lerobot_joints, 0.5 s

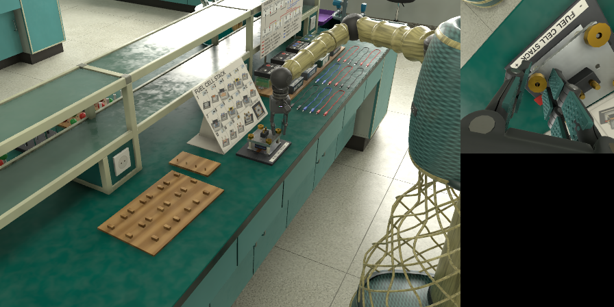R joints 78 64 86 116 79 79 135, 634 -323 923, 0 0 -100, 99 13 0, 29. Torso joints 764. Base. Camera 674 1484 1934, 8 -84 -53, -100 -9 0
{"j1.pos": 77.6, "j2.pos": 64.5, "j3.pos": 86.1, "j4.pos": 115.8, "j5.pos": 78.5, "j6.pos": 78.7, "j7.pos": 135.1, "grip.pos": 26, "t1.pos": 764.0, "forward.pos": 0.0, "left.pos": 0.0, "turn_left.pos": 0.0}

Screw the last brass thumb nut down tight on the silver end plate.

{"j1.pos": 78.9, "j2.pos": 64.2, "j3.pos": 84.5, "j4.pos": 115.8, "j5.pos": 78.8, "j6.pos": 78.3, "j7.pos": 77.9, "grip.pos": 26, "t1.pos": 765.0, "forward.pos": 0.0, "left.pos": 0.0, "turn_left.pos": 0.0}
